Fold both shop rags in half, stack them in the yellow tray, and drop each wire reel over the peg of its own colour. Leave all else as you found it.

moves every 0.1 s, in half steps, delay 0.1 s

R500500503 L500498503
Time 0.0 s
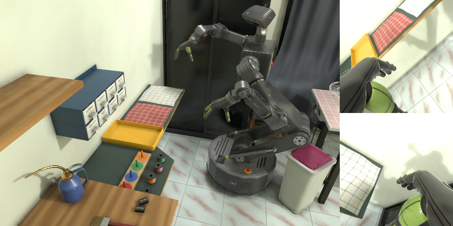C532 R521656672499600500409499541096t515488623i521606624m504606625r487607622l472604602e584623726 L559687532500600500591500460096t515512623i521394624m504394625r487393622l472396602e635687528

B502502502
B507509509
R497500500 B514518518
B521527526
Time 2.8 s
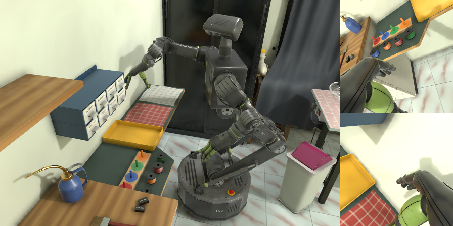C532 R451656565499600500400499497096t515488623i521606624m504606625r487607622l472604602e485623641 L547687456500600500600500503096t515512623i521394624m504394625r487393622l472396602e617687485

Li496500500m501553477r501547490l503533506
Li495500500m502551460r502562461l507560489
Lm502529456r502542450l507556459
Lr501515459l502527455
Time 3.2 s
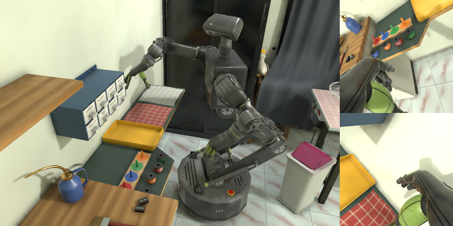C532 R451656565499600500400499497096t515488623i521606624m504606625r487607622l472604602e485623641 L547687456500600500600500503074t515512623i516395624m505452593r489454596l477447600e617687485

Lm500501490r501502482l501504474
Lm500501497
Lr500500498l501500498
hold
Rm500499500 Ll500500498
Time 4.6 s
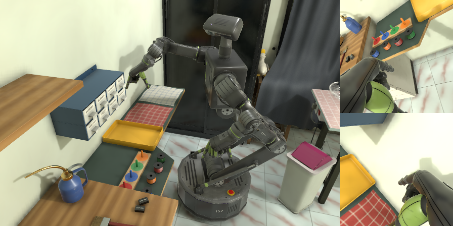C532 R451656565499600500400499497071t515488623i515605624m506543578r490539570l478538563e485623641 L547687456500600500600500503072t515512623i515395624m506457574r490460566l478461560e617687485

R500502503t500504501i500496501r500501496l501500497 L498498503t500496501i500508501
R505516506497498490500t500512502i500489502 L487502511506504502500t500488502i500510502
R513534512494496478500t500508501i500492501 L475508521512510507500t500492501i500509501
R524554518491494464500t500505500i500494500 L460510535520518510500t500495500
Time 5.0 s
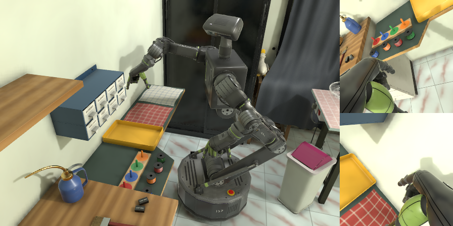C532 R452658566502600499400502496064t515493624i515600625m506544574r490540566l479539560e484624642 L546687457500600502600500502063t515507624i515402625m506457574r490460566l478461560e616687485

R538568523487492453500t500503500 L448512548529524511500t500497500
R549574528481492444500t500506501i500493501m500500499 L440510558535528513500t500495501i500506501r500500499
R560576529477490436500t500502500i500499500m500500499 L437506566538530515500t500498500i500501500r501500500
R567568527471490434500m501500500 L438498571541532515500t500495500i500505500m500500499r500500499l501499499
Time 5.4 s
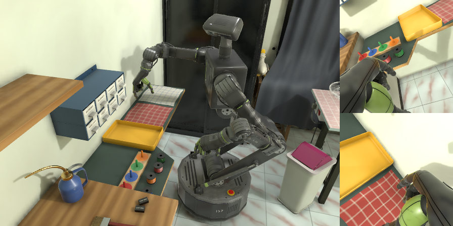C532 R461672570535593491406534490053t515500625i515592626m506544574r490540566l479539559e485636650 L535690467493597523599510486053t515500625i515408626m506457574r490460566l478461560e611690482

R570556526465494435500m500500501 L443494572542534513500t500490500i501510500m500500497r500500497l501499497
R570540526463498436500 L450488572542536513500t500502500i500497500m500500501r499500500l501500500
R568528525460500436500 L454484573541536512500r500500501l500500501
R562514523456506438500 L460478572540538509500r500500502
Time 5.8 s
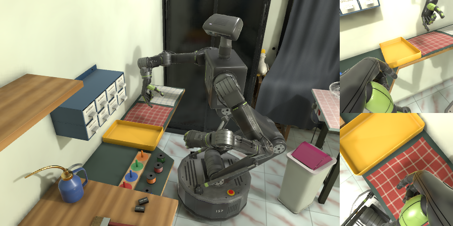C532 R478683574574562474433569472053t515500625i515593625m506544575r490540566l479539559e491655661 L522689483494584554590528468043t515494625i515414626m506457573r490460564l479461558e601695478

R554502522453512439500 L464474573539540508500
R541492522452518440500 L469472569537542507500
R531484522454522441500 L477468565535544506500
R516478522457530444500 L484466560531548508500
